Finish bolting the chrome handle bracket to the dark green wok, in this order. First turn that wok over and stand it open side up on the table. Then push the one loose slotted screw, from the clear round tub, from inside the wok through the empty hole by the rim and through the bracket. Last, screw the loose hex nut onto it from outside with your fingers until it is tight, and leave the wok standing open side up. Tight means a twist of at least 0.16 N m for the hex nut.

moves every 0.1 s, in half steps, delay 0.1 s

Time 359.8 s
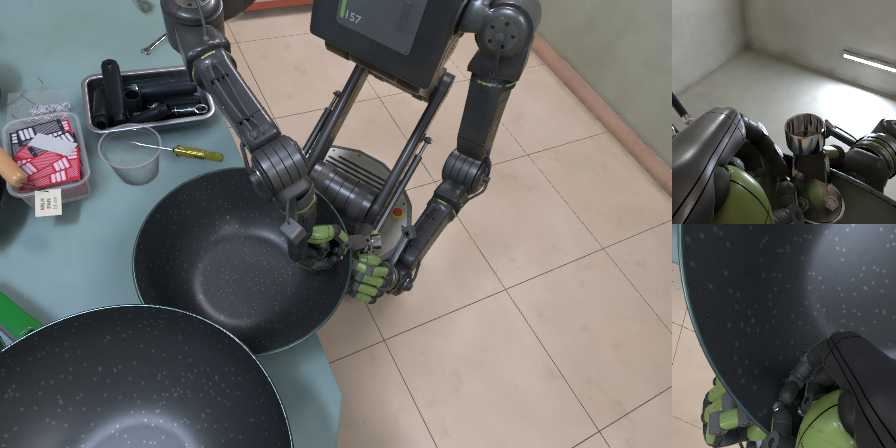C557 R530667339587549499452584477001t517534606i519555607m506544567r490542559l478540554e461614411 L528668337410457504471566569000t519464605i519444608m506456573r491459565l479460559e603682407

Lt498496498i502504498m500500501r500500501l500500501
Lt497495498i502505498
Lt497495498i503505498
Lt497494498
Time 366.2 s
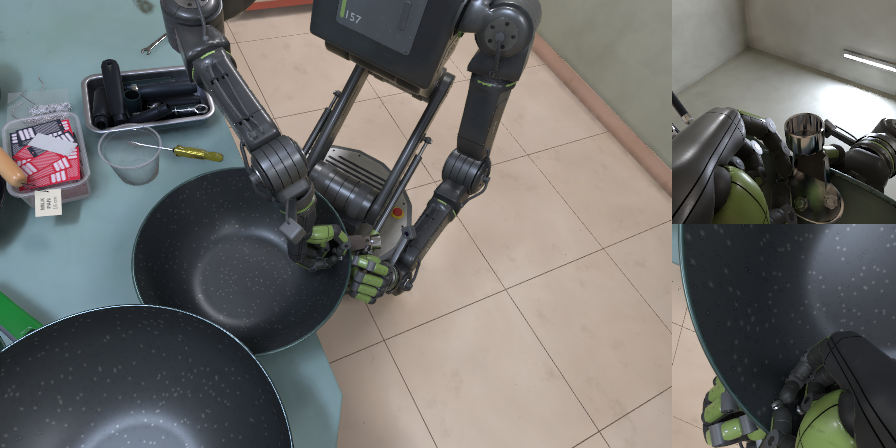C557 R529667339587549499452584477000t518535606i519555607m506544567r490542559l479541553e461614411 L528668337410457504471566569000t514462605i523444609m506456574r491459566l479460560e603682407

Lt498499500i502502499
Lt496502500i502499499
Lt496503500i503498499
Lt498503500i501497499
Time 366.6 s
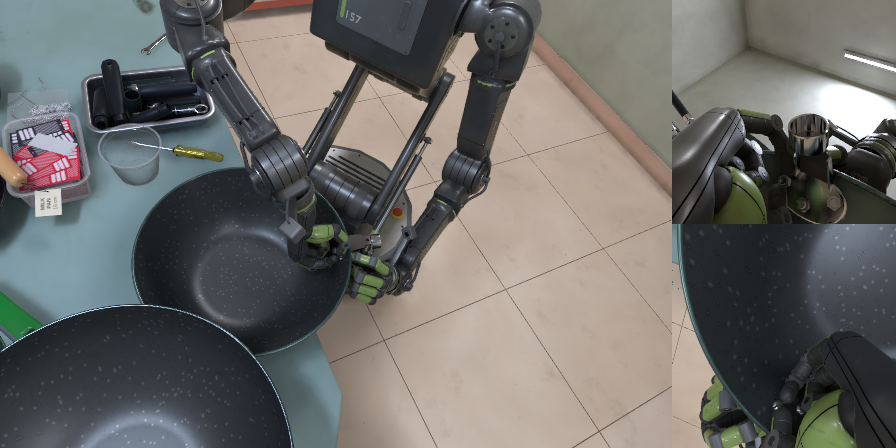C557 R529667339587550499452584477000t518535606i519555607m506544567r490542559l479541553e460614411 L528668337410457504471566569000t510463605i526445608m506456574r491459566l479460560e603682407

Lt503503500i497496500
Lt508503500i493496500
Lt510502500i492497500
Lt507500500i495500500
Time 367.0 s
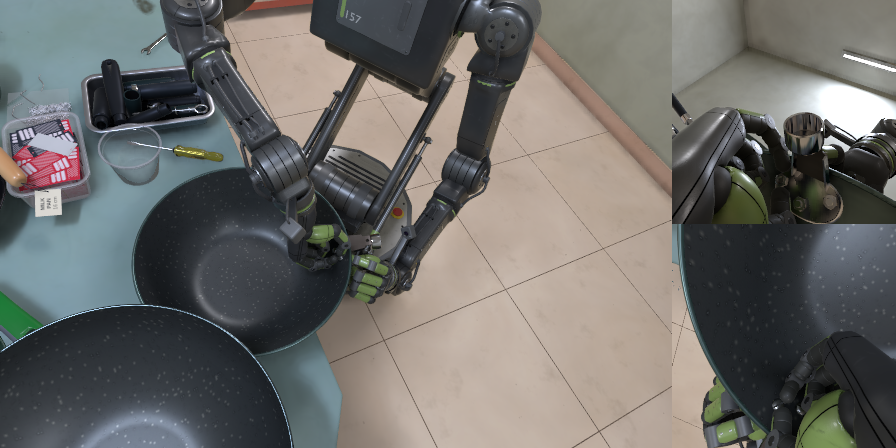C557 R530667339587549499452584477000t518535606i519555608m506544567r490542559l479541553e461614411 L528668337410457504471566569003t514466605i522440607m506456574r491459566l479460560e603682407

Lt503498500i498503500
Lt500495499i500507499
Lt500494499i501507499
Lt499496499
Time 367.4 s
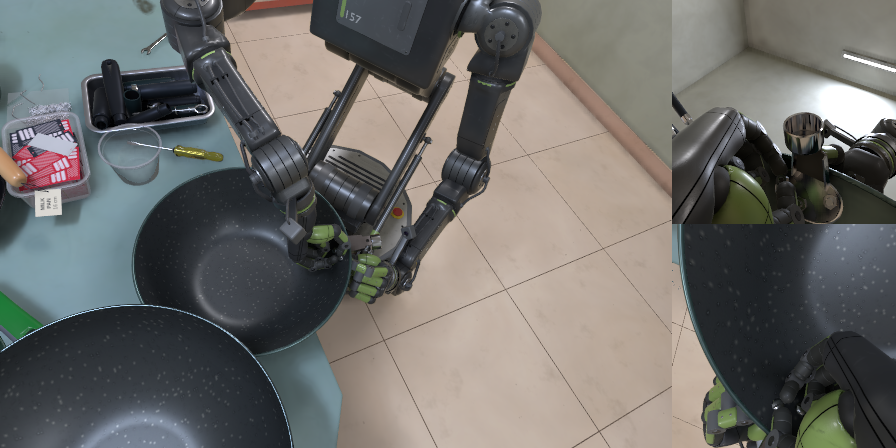C557 R530667339587550499452584477000t518535606i519555607m506544567r490542559l479541553e461614411 L528668337410457504471566569000t519464605i518443608m506456574r491459566l479460560e603682407

Lt499496499i501505498
Lt498496499i501505498
Lt497496499i502505498
Li503505498
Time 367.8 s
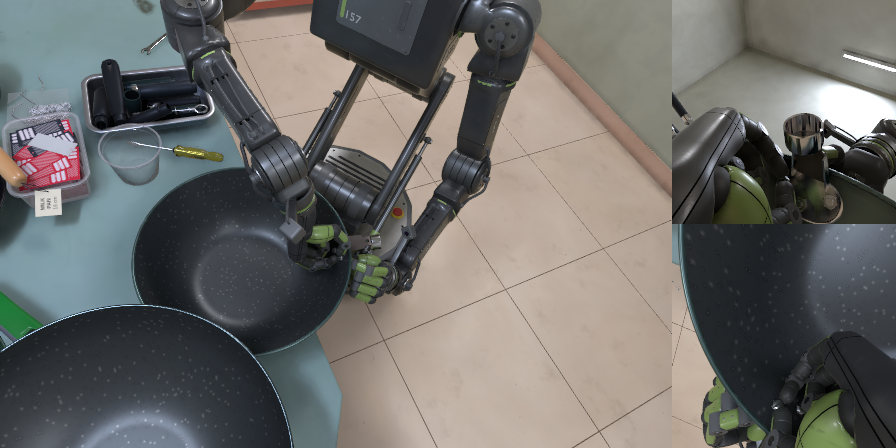C557 R529667339587549499452584477000t518535606i519555607m506544567r490542559l479541553e461614411 L528668337410457504471566569000t517463606i519444608m506456574r491459566l479460560e603682407

Rt499502499i500497500 Lt497495498
Li502506498
Lt498495499
Lt499495499
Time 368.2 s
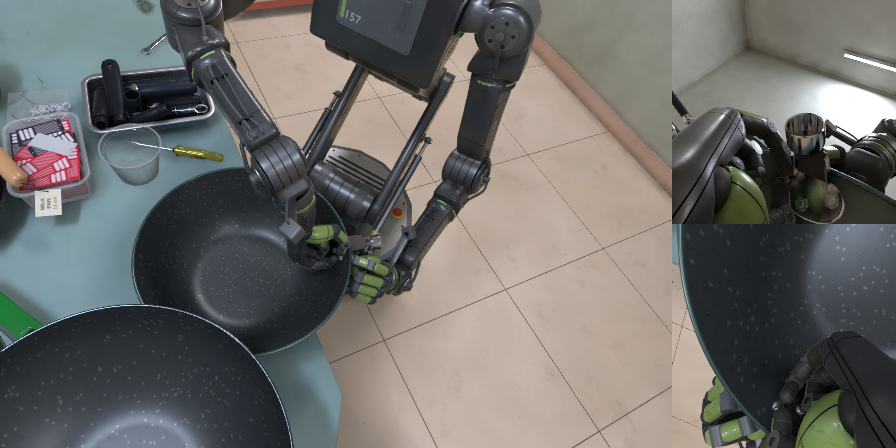C557 R529667339587549499452585477000t517534606i519555608m506544567r490542559l479541553e461614411 L528668337410457504471566569000t513462605i524445609m506456574r491459566l479460560e603682407

Lt497501501i502500499
Lt495503500i503498499
Lt497503500i503497499
Lt501503500i499496500
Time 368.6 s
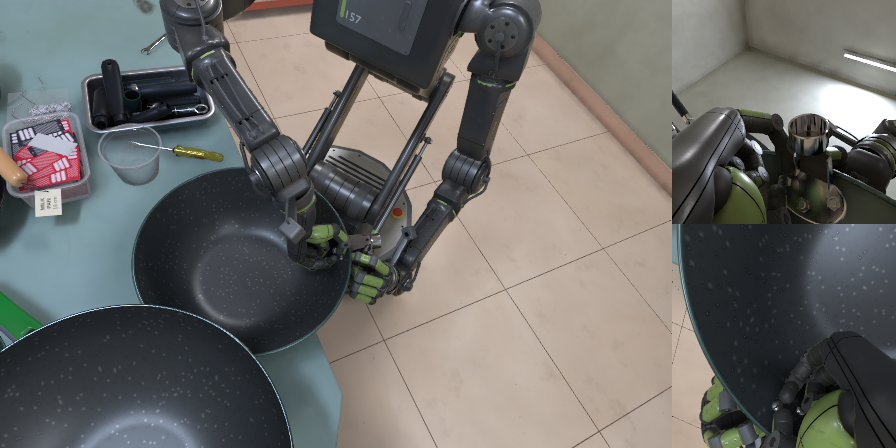C557 R529667339587550499452584477000t517534606i519555608m506544567r490542559l479541553e460614411 L528668337410457504471566569000t509463605i527444607m506456574r491459566l479460560e603682407

Lt507503500i495496501
Lt509503500i491497500
Lt508502500
Lt504499500i496502500
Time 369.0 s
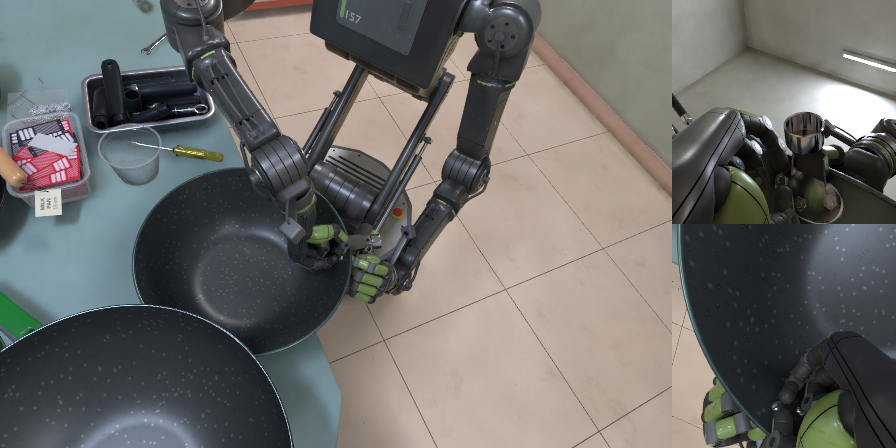C557 R530667339587549499452584477000t517534606i519555608m506544567r490542559l479541553e461614411 L528668337410457504471566569004t516466605i520440608m506456574r491459566l479460560e603682407

Lt501496499i500505499
Lt500494499i501507499
Lt499495499i501507498
hold
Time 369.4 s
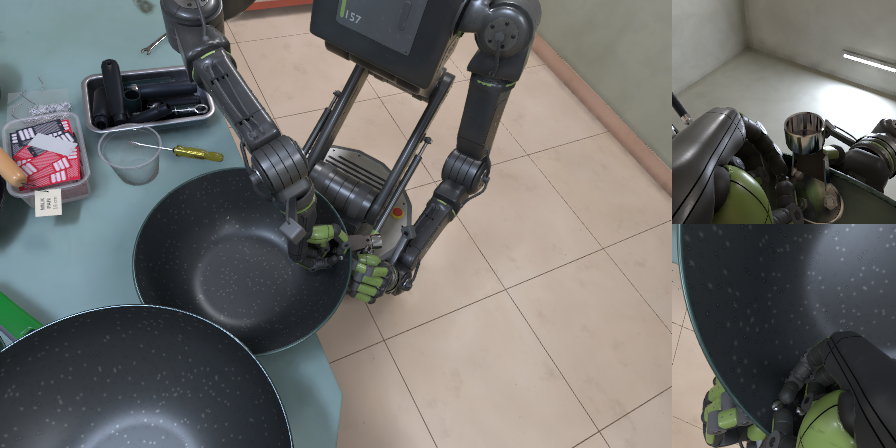C557 R530667339587549499452584477000t517534606i519555608m506544567r490542559l479541553e461614411 L528668337410457504471566569000t519464605i519443608m506456574r491459566l479460560e603682407

Lt498496499i501505498
Li502505498
Lt498496499i503505498
Lt497495498
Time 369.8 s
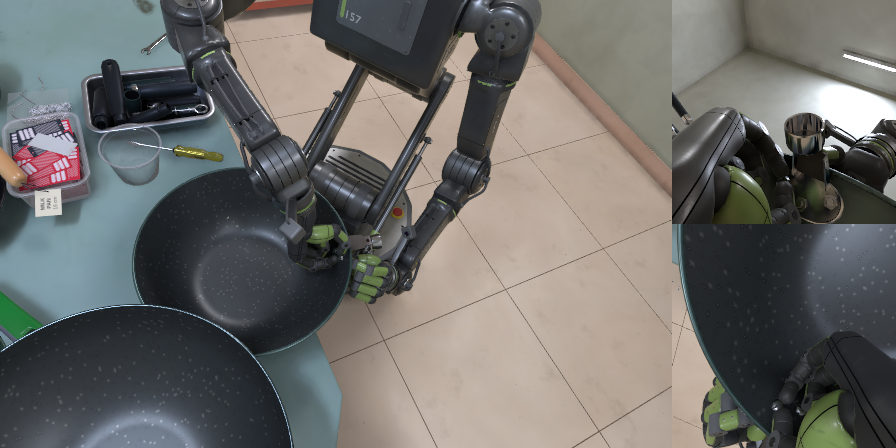C557 R529667339587549499452584477000t517534606i519554608m506544567r490542559l479541553e461614411 L528668337410457504471566569000t517463606i520444608m506456574r491459566l479460560e603682407

Li502506498
Lt497494498
Li501506498
Lt498500500i502501499
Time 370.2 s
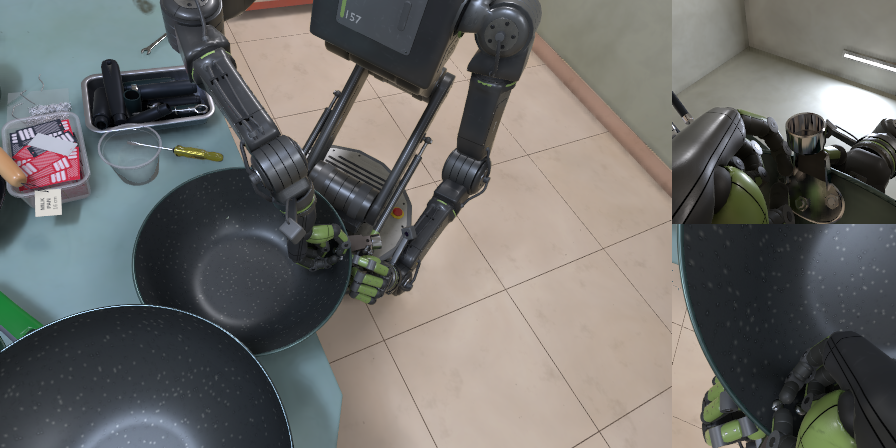C557 R529667339587549499452585477000t517534606i519554608m506544567r490542559l479541553e461614411 L528668337410457504471566569000t512462605i524445609m506456574r491459566l479460560e603682407

Lt496503501i503499499
Li503498499
Lt499503500i500497499
Lt504503500i496496500
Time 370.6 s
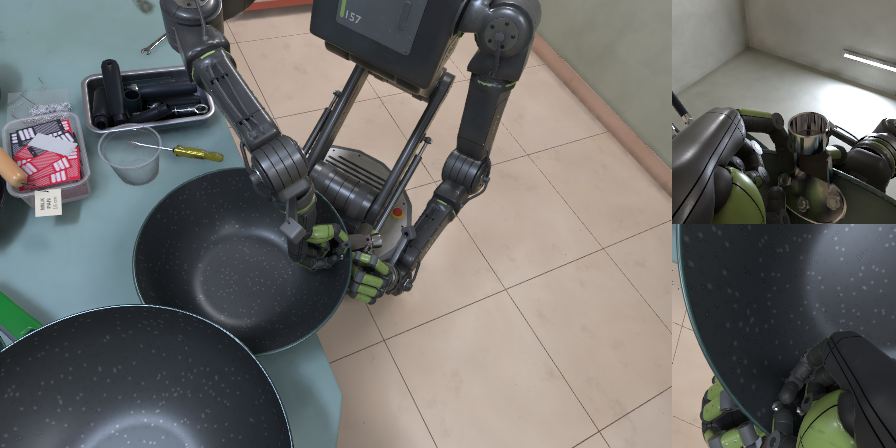C557 R530667339587549499452585477000t516534606i519555608m506544567r490542559l479541553e461614411 L528668337410457504471566569000t508464606i527444608m506456574r491459566l479460560e603682407

Lt509503499i493496500
Lt509502500i492497500
Lt506500500i495500500
Lt502498500i498504500
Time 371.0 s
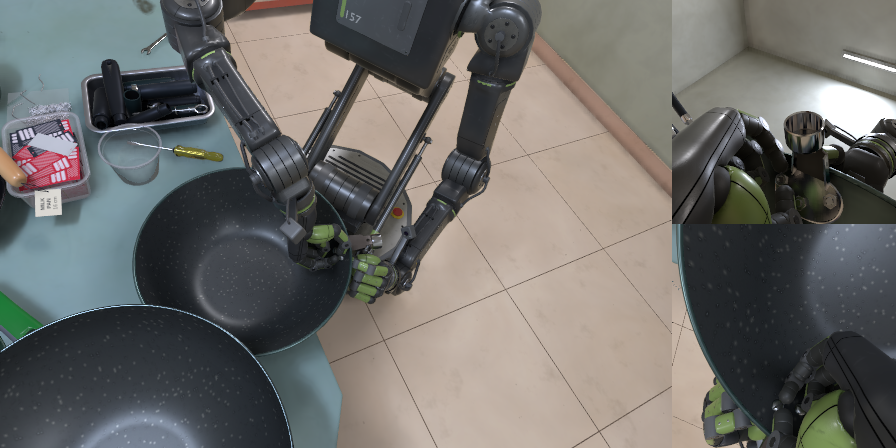C557 R530667339587549499452585477000t517534606i519555608m506544567r490542559l479541553e461614411 L528668337410457504471566569004t518467605i519439608m506456574r491459566l479460560e603682407

Lt501495499i501507499
Lt499494499i501508498
hold
Li501505498
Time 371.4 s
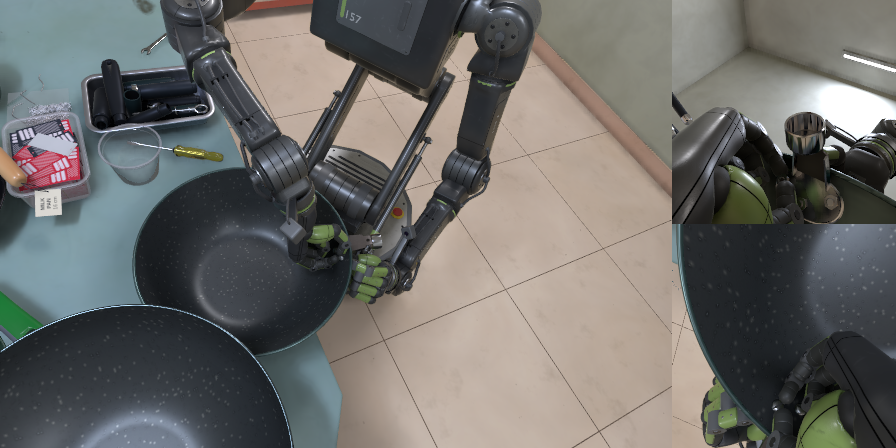C557 R530667339587549499452584477000t517534606i519555608m506544567r490542559l479541553e461614411 L528668337410457504471566569000t518464605i518443608m506456574r491459566l479460560e603682407

Lt499496499i502505498
Lt498496498
Lt497496498i502505498
Lt497495498i502505498
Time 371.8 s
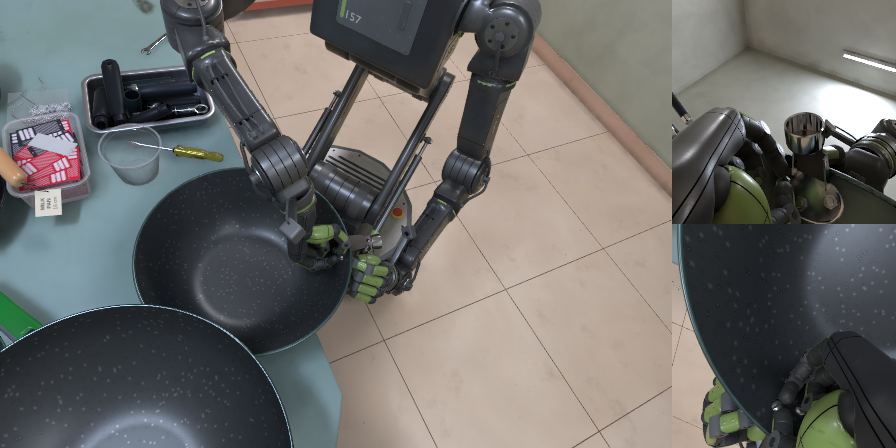C557 R529667339587549499452584477000t517534606i519554608m506544567r490542559l479541553e461614411 L528668337410457504471566569000t516463606i520444608m506456574r491459566l479460560e603682407

Li502506498
Lt498494498
Lt497499500i502502499
Lt497501500i503499499
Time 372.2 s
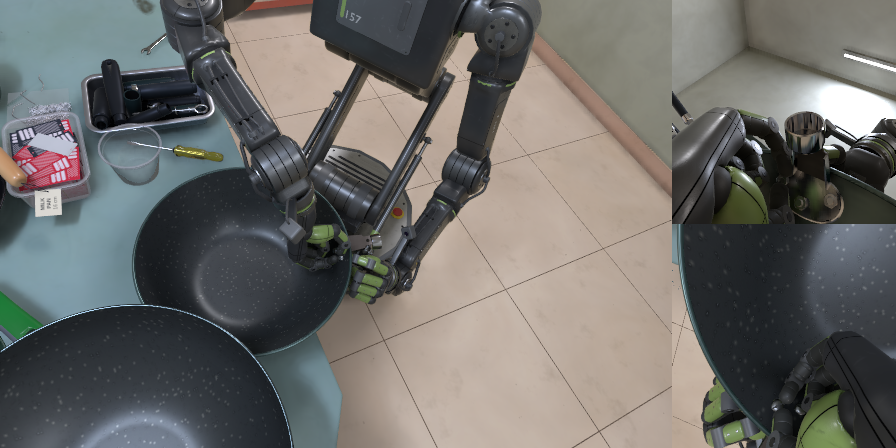C557 R529667339587549499452585477000t517534607i519554607m506544567r490542559l479541553e461614411 L528668337410457504471566569000t512462605i524446608m506456574r491459566l479460560e603682407

Lt496503500i504497499
Lt498503500
Lt502503500i498495500
Lt507503500i494495501
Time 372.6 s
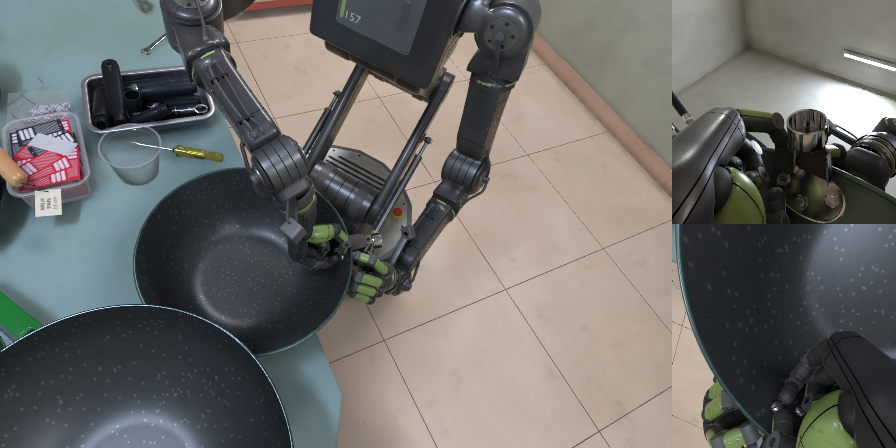C557 R530667339587549499452585477000t517534606i519554608m506544567r490542559l479541553e461614411 L528668337410457504471566569000t509465605i526443607m506456574r491459566l479460560e603682407

Lt510502500i492496501
Li494499500
Lt504498500i498503500
Lt501496499i500506499
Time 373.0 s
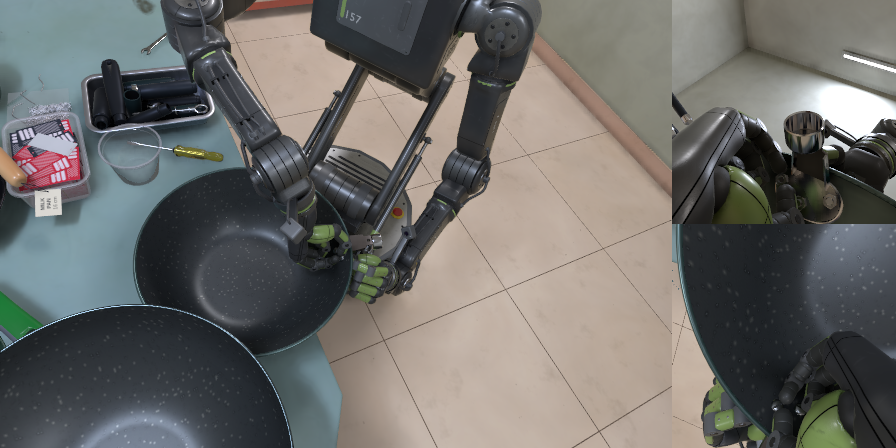C557 R530667339587549499452585477000t517534606i519554608m506544567r490542559l479541553e461614411 L528668337410457504471566569004t518467605i519440607m506456574r491459566l479460560e603682407

Lt500494499i501508499
Lt499495499
Li501505498
Lt498496499
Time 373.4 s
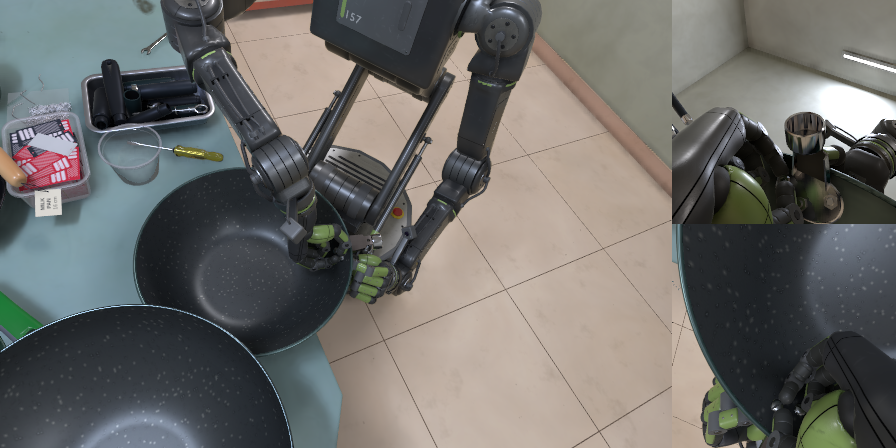C557 R530667339587549499452584477000t517534606i519554608m506544567r490542559l479541553e461614411 L528668337410457504471566569000t518464605i519444608m506456574r491459566l479460560e603682407

Rt502504498i501497499 Li502505498
Lt497496498
Lt497495498i502505498
Lt497495498i502506498
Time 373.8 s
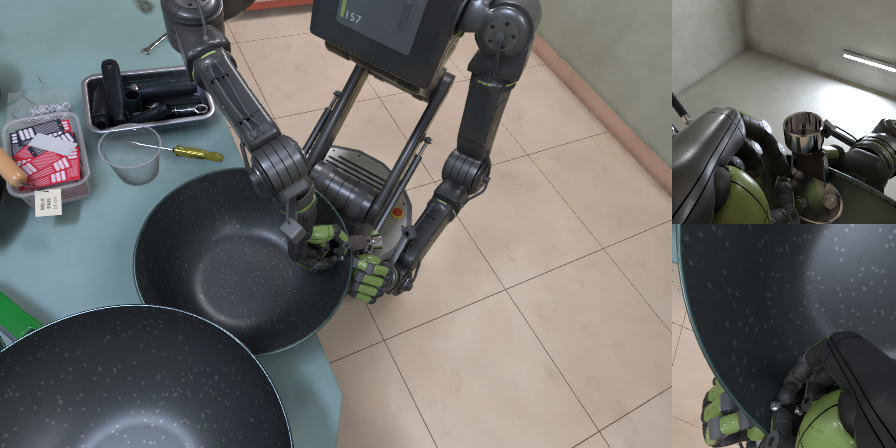C557 R530667339587550499452584477000t518534607i519554608m506544567r490542559l479541553e461614411 L528668337410457504471566569000t516463606i521444608m506456574r491459566l479460560e603682407

Lt498494498
hold
Lt497500500i502500499
Lt496503500i504498499
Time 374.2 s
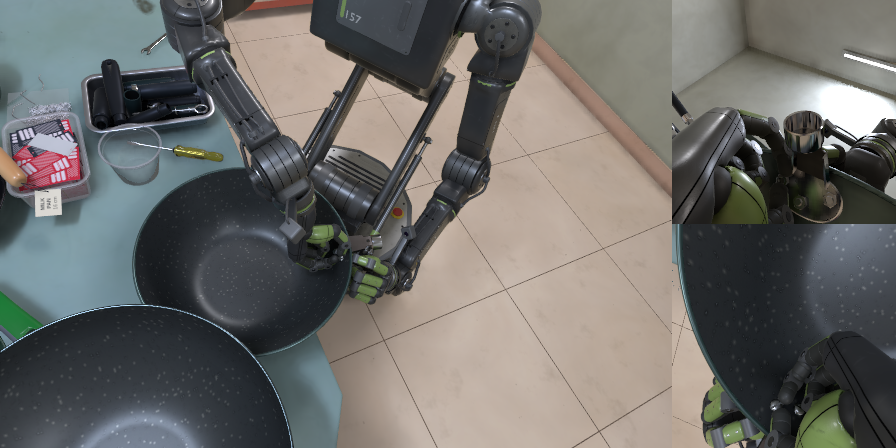C557 R529667339587549499452584477000t518534607i520553607m506544567r490542559l479541553e461614411 L528668337410457504471566569000t512462605i524445609m506456574r491459566l479460560e603682407

hold
Lt500503500i500496500
Lt505503500i496495501
Lt509503500i493495501
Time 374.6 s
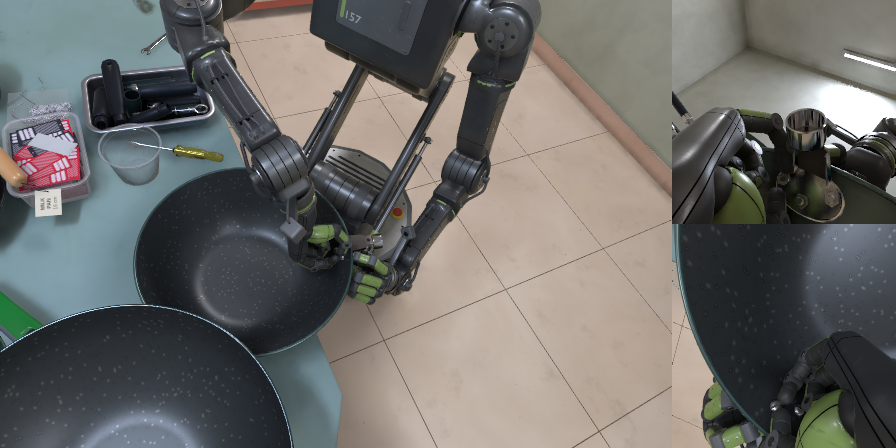C557 R530667339587549499452585477000t518534607i519554608m506544567r490542559l479541553e461614411 L528668337410457504471566569000t509465605i526444607m506456574r491459566l479460560e603682407

Lt509502500i493496501
Lt505499500i496500500
Lt502497499i499505499
Lt501495499i501508498
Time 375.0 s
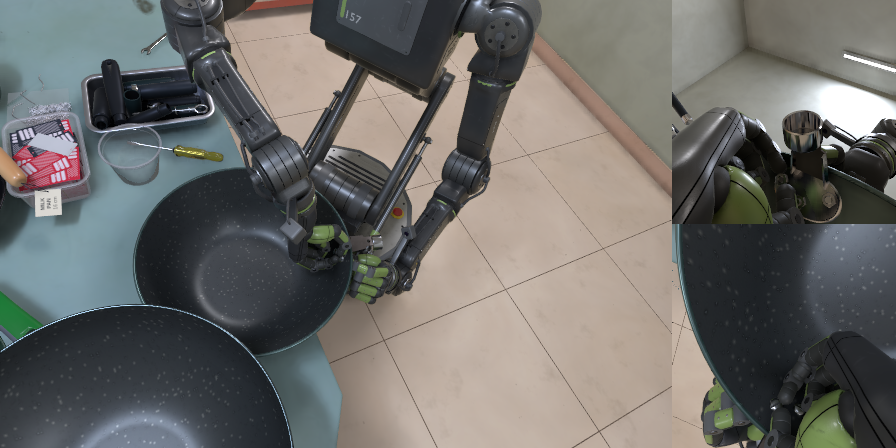C557 R530667339587549499452585477000t518534607i519553608m506544567r490542559l479541553e461614411 L528668337410457504471566569003t518466605i518440608m506456574r491459566l479460560e603682407

Lt500495499
Lt499496500
Li501505498
Lt498497499i502505498
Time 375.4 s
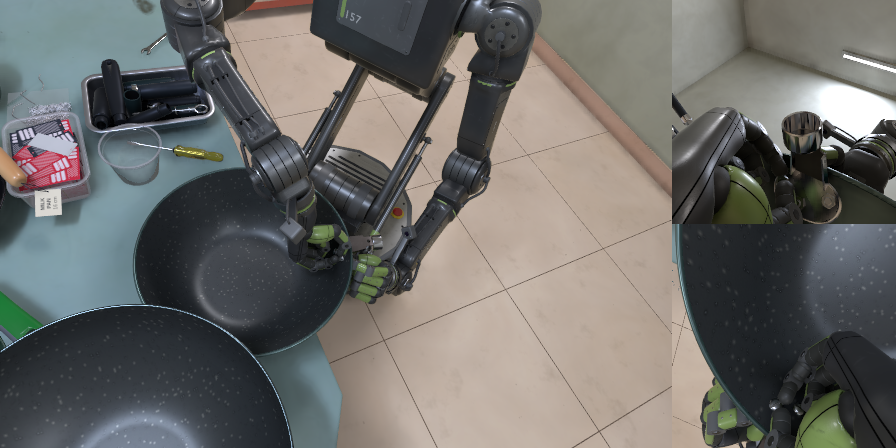C557 R530667339587549499452584477000t518534607i520553608m506544567r490542559l479541553e461614411 L528668337410457504471566569000t518463605i519443608m506456574r491459566l479460560e603682407

Lt497496498
Li503506498
Lt497495498
hold
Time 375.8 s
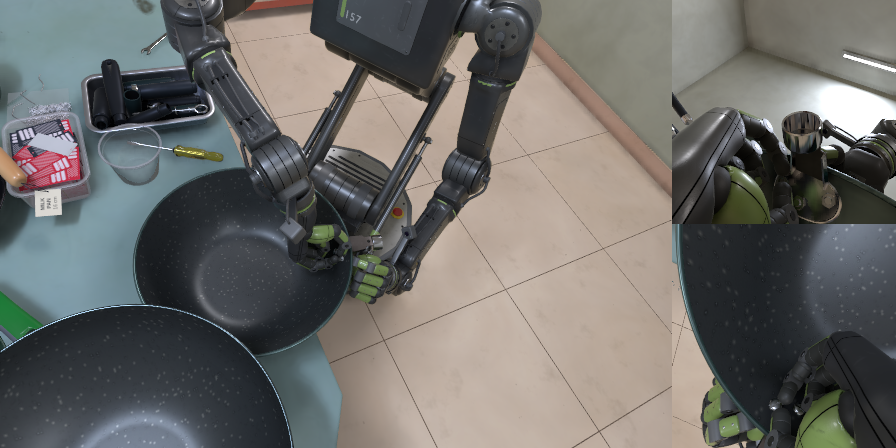C557 R530667339587549499452584477000t518534607i520553608m506544567r490542559l479541553e461614411 L528668337410457504471566569000t515463605i522444608m506456574r491459566l479460560e603682407

Li500505498
Lt498500501i502501500
Lt496502501i503499500
Lt495503501i504498500
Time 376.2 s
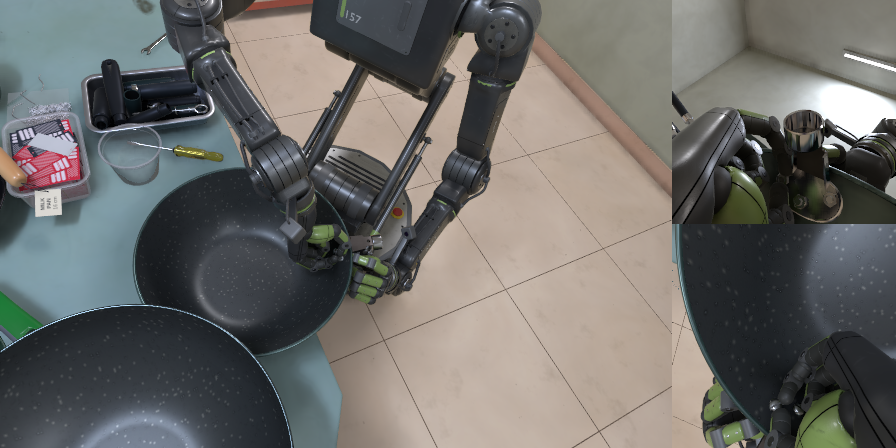C557 R530667339587549499452585477000t518534607i520553607m506544567r490542559l479541553e461614411 L528668337410457504471566569000t512462605i525445608m506456574r491459566l479460560e603682407

Lt498503500i502497500
Lt503503499i498495500
Lt508503500i494494501
Lt509502500i492495501
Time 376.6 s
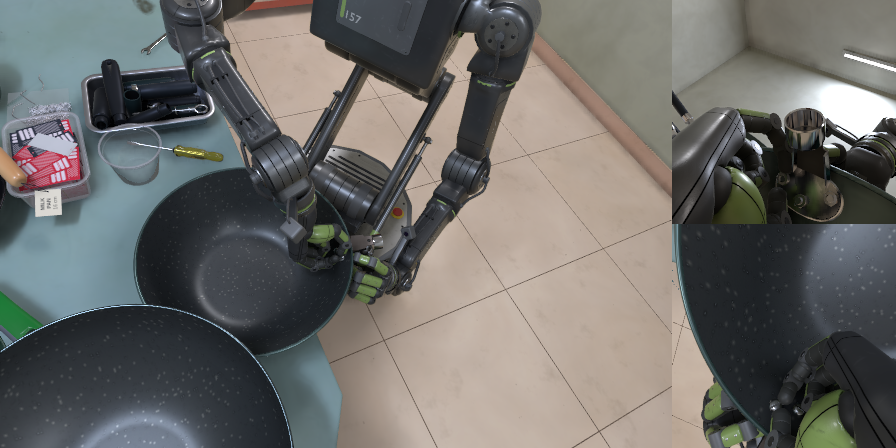C557 R530667339587549499452584477000t518534607i520553608m506544567r490542559l479541553e461614411 L528668337410457504471566569001t511465605i525442607m506456574r491459566l479460560e603682407

Li495499501
Lt504498500i498503500
Lt502496500i501507499
Lt501494499i501508498
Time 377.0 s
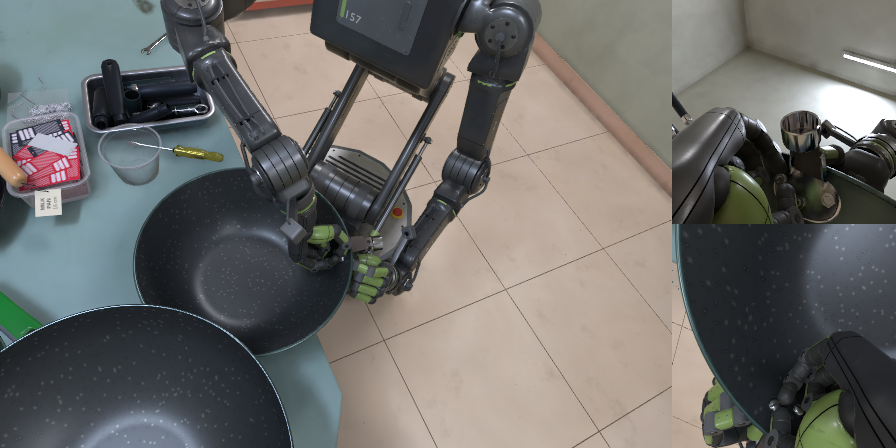C557 R530667339587550499452584477000t518534607i519553608m506544567r490542559l479541553e461614411 L528668337410457504471566569002t518465605i519440608m506456574r491459566l479460560e603682407

Lt499496499
hold
Lt498497499i501505498
Lt497497499i502505498
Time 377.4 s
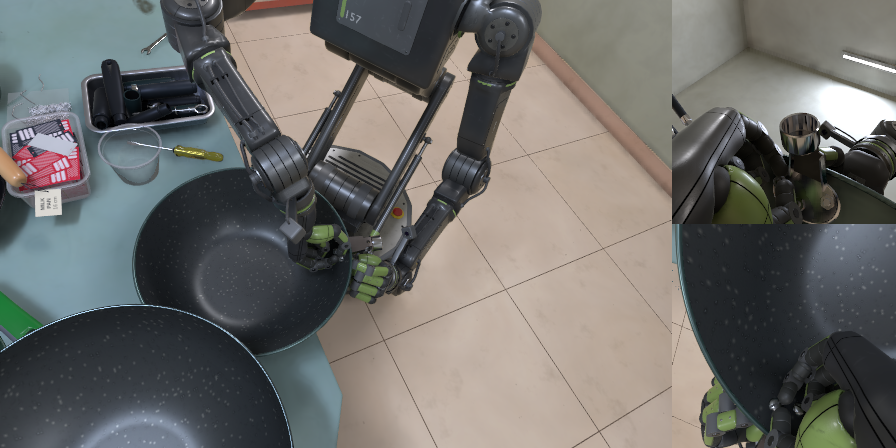C557 R529667339587550499452584477000t518534607i520553608m506544567r490542559l479541553e461614411 L528668337410456504471566569000t518462605i519443608m506456574r491459566l479460560e603682407

Lt497497499i503505498
Lt497497499i502505498
Lt498497499i502505498
Lt498496499
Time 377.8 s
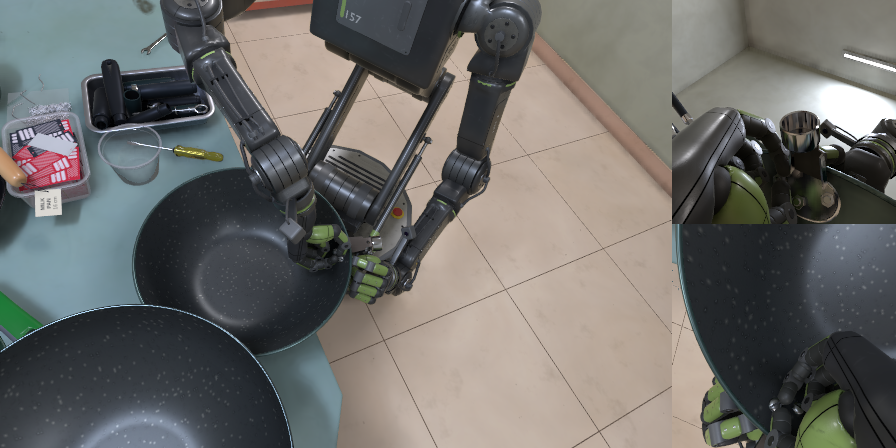C557 R530667339587549499452585477000t518534607i520553608m506544567r490542559l479541553e461614411 L528668337410457504471566569000t514461605i523445608m506456574r491459566l479460560e603682407

hold
Lt496502501i502501499
Lt495504501i503498499
Lt496504501
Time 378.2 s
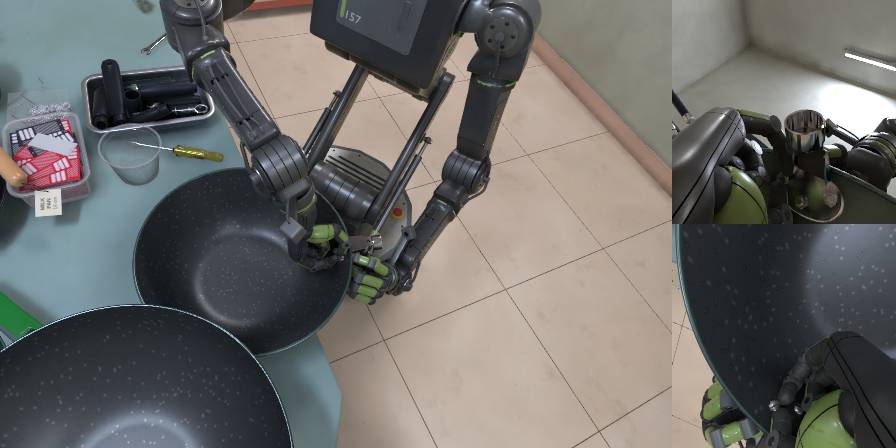C557 R530667339587549499452585477000t518534607i520553607m506544567r490542559l479541553e461614411 L528668337410457503471566569000t511461605i526445608m506456574r491459566l479460560e603682407

Lt501503500i499496500
Lt506503500i495495501
Lt509503500i492495501
Lt508502500i494498501
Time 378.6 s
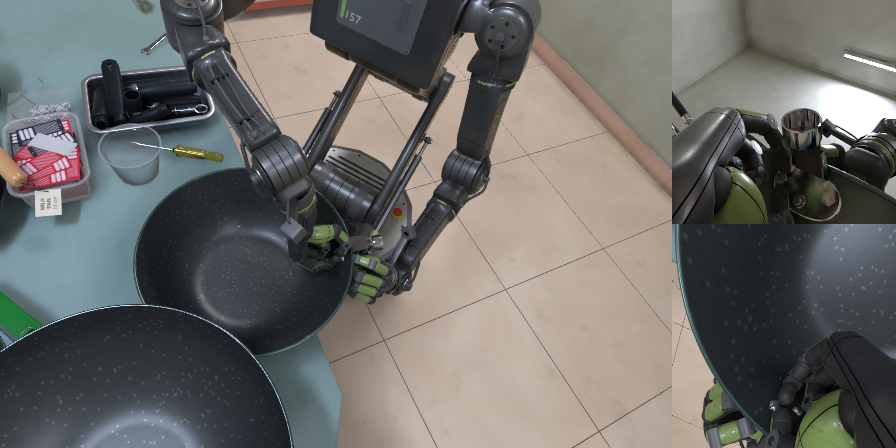C557 R530667339587549499452584477000t518534606i519553608m506544567r490542559l479541553e461614411 L528668337410457504471566569002t513466605i523441607m506456574r491459566l479460560e603682407

Lt505499500i497501500
Lt502497500i500506499
Lt501494499i501508498
Lt500495499
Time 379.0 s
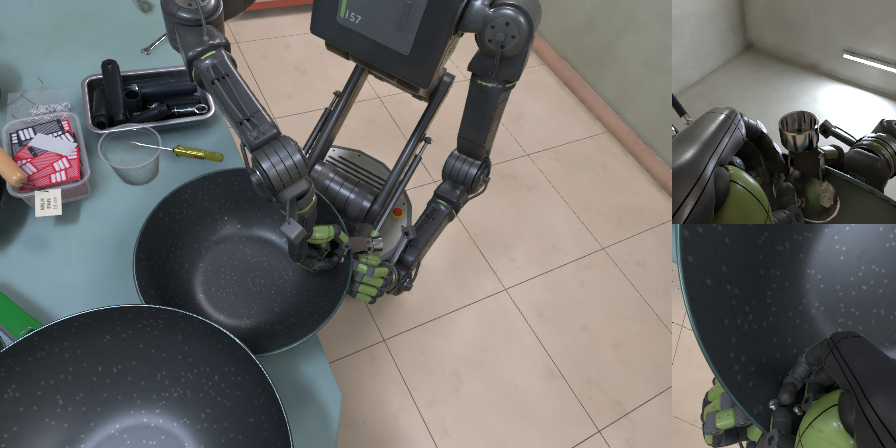C557 R530667339587549499452584477000t518535606i519553608m506544567r490542559l479541553e461614411 L528668337410457504471566569001t518464605i519441608m506456574r491459566l479460560e603682407

Lt499497499
Lt498498499
Lt497498499i502506497
Lt497497499
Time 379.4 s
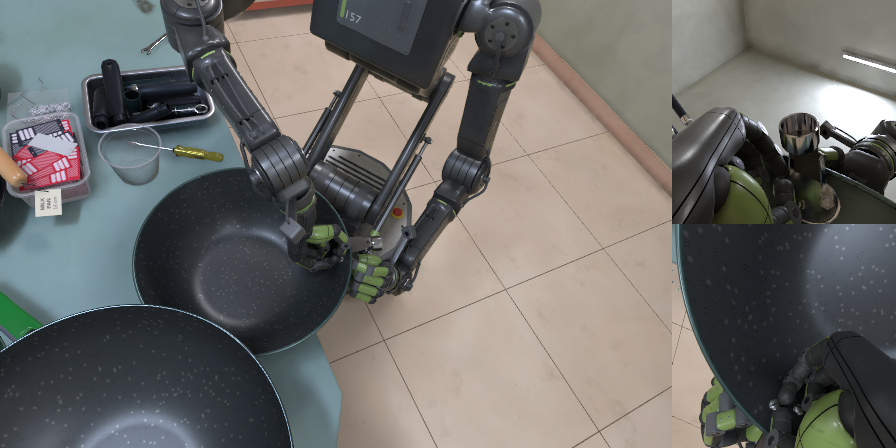C557 R529667339587550499452584477000t518535606i520553608m506544567r490542559l479541553e461614411 L528668337410456504471566569000t518462605i519443608m506456574r491459566l479460560e603682407

Lt497497499i503505498
Lt497497499
Lt498496499i502505498
Li500506498
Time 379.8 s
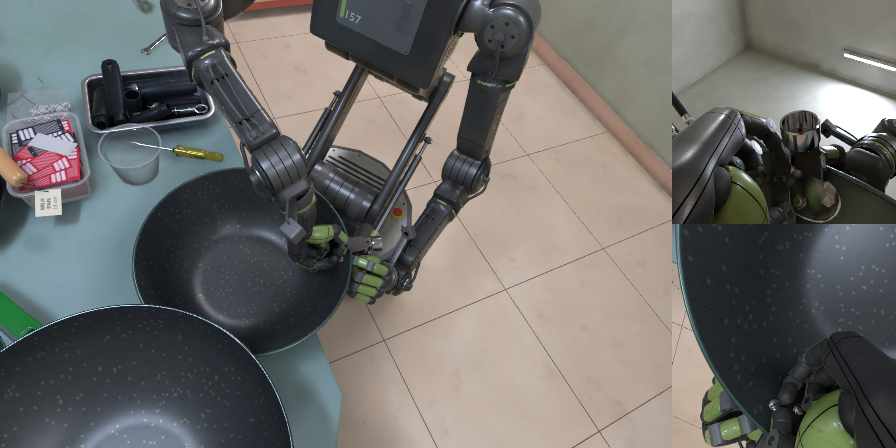C557 R530667339587549499452585477000t518534606i520553608m506544567r490542559l479541553e461614411 L528668337410457504471566569000t514461604i523444608m506456574r491459566l479460560e603682407

Lt500498500i500505498
Lt498501501i501502498
Lt495504501i503499499
Li503498499
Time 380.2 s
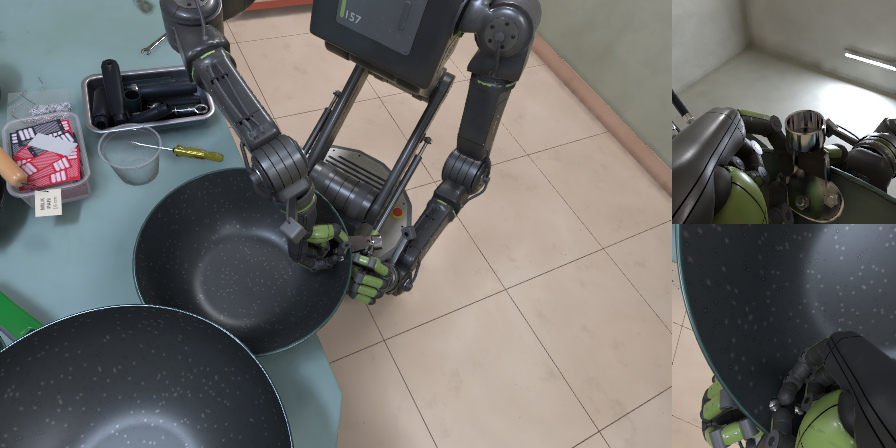C557 R530667339587549499452585477000t518534607i520553607m506544567r490542559l479541553e461614411 L528668337410457503471566569000t512461605i526445609m506456574r491459566l479460560e603682407

Lt499504500i500496499
L499494506t505503500i497495500
Lt508503500i493495501
Lt508502500i494497501
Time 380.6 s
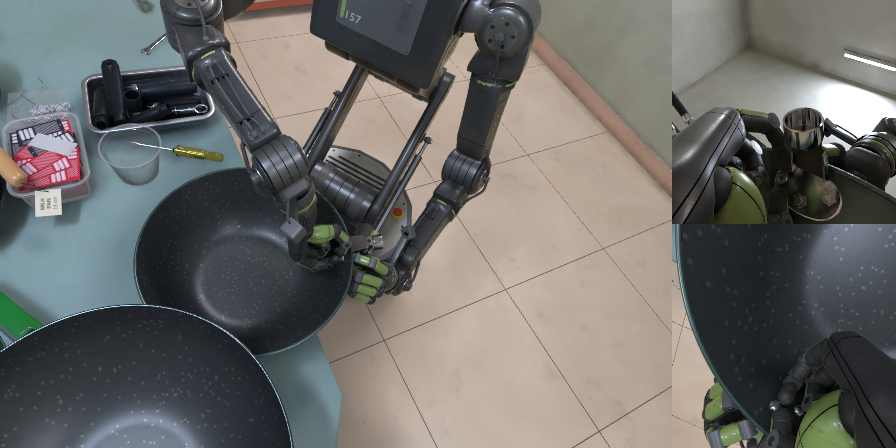C557 R530667339587549499452584477000t518534607i519553608m506544567r490542559l479541553e461614411 L528668337410457504471566569002t512466605i524442607m506456574r491459566l479460560e603682407

Lt499500500i501500500
Lt500501501i499499500r500501500
Lt502502501i498498500
Rt500503498i500498499 Lt503502501
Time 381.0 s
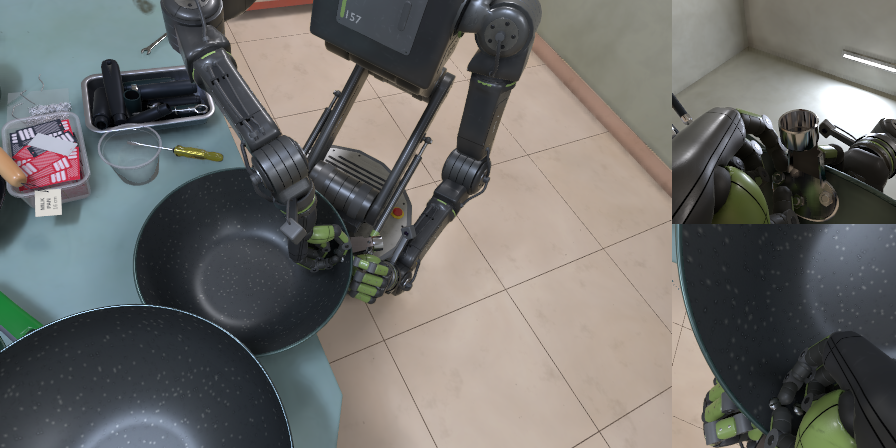C557 R530667339587549499452585477000t518535606i519553608m506544567r490542559l479541553e461614411 L528668337410457504471566569004t515466605i521439607m506456574r491460566l479460560e603682407

Rt500501500i500499500 Lt503502501i498498500
Rt500499500i500501500 L498496501498498501500i498499501
Rt500496500i500504500 L498496501500496503500t503502501i499500500
R500496500t500495501i500505500 L498496501t502502502
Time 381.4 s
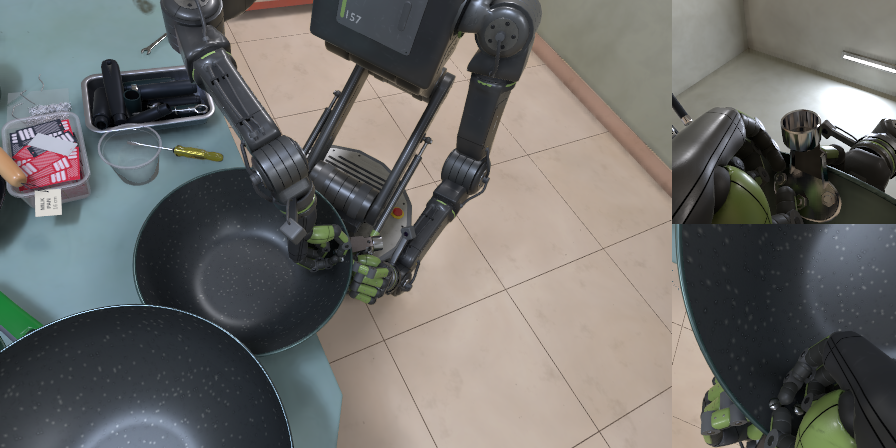C557 R530667339587549499452584477000t518534606i519554608m506544567r490542559l479541553e461614411 L528668337410456503470566568007t517468606i518437608m506456574r491460566l479460560e602682407

Rt500498500 L500496500498498501500
R502498499t500501500i500503500 L500498500498498501500
R502498499 L499498498500496503500
R502498499
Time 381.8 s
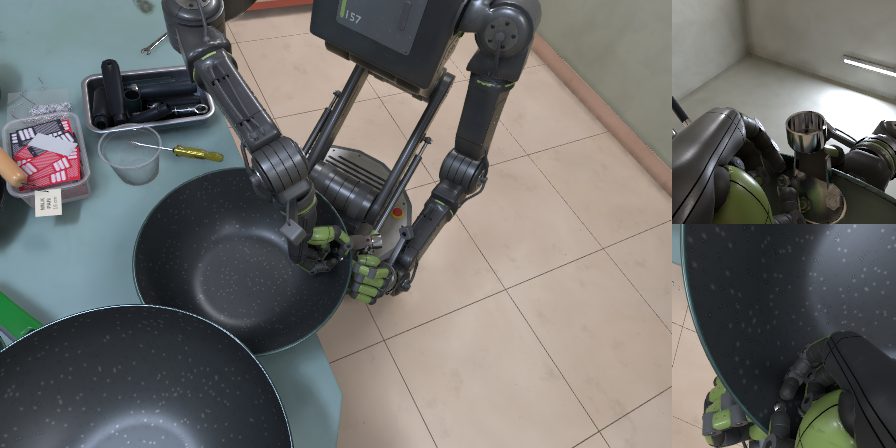C557 R530667338587549499452585477005t518532606i519559608m506544567r490542559l479541553e461614411 L528668336411455502468566568008t519469607i518437608m506456574r491460566l479460560e601682407

R502498499 Lt499499499
Ri499501500 L500498500498498501500
R501498502
hold
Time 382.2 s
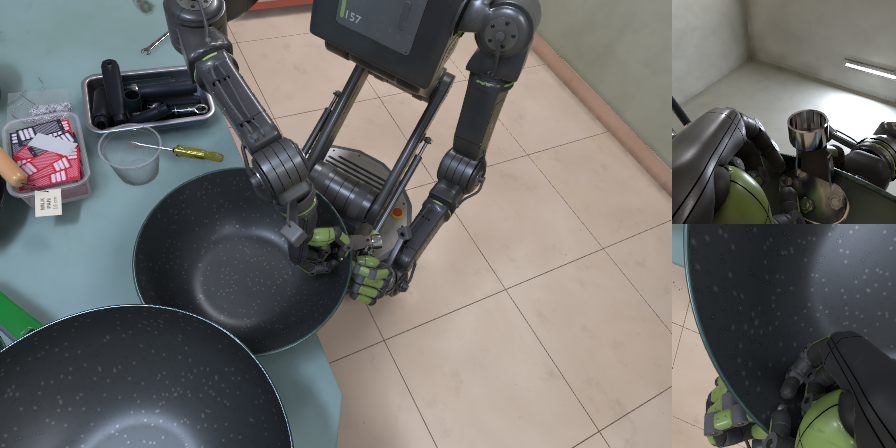C557 R530667337587549499452585477004t518533606i519560608m506544567r490542559l479541553e462614411 L528668336411454500466566567007t518469606i518437608m506456574r491460566l479460560e600682407

hold
Rt499505500i500496500m500499508r500498507l500498506
R501498504
Rt499500500i500495500
R499500506t500498500i501495500 L500498503
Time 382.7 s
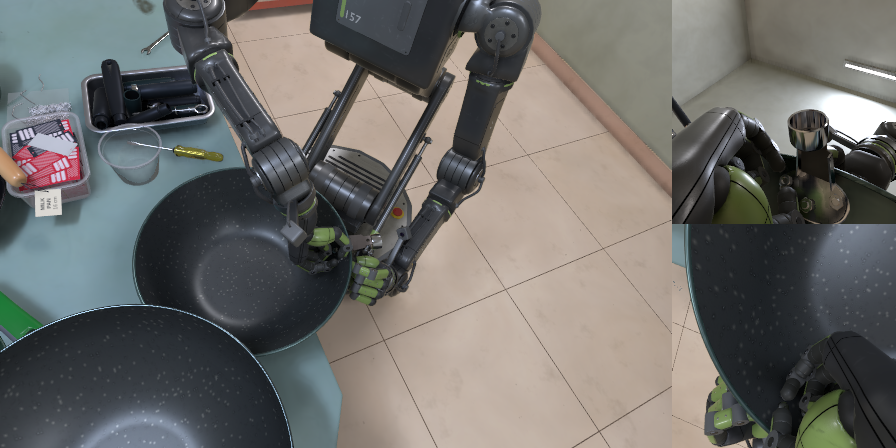C557 R530667338587549499452585477000t518535606i518557608m506543573r490540564l479539558e462614411 L528668336411454500466566567007t518469606i518437608m506456574r491460566l479460560e600682407

Rt500500499i500499499m500500499
Rt500503499i500500499m500500497r500500498l500501498
Rt500505499i500499499r500500497l501500497
Rm500500497r500500497l501500497
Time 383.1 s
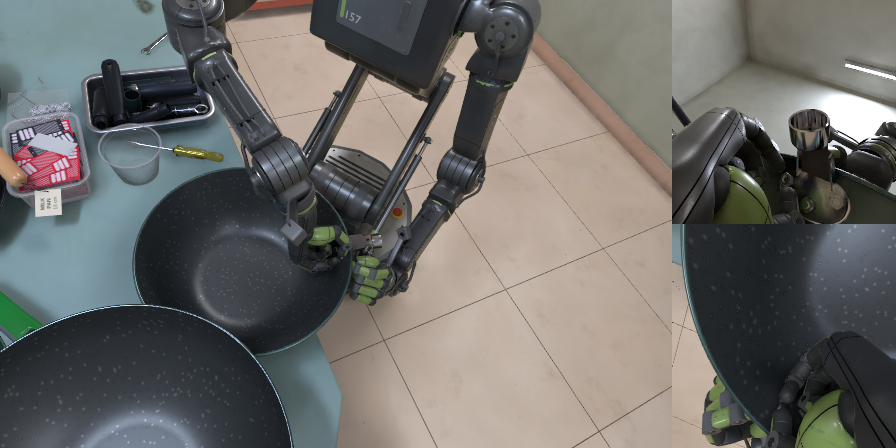C557 R530667338587549499452585477000t517534606i519556607m507543573r490540565l478539559e461614411 L528668336411454500466566567007t518469606i518437608m506456574r491460566l479460560e600682407

Rt500503499m500500497r500500497l501500498 L500498503
Rm500500497r500501498l500501498
Rr500501498
hold
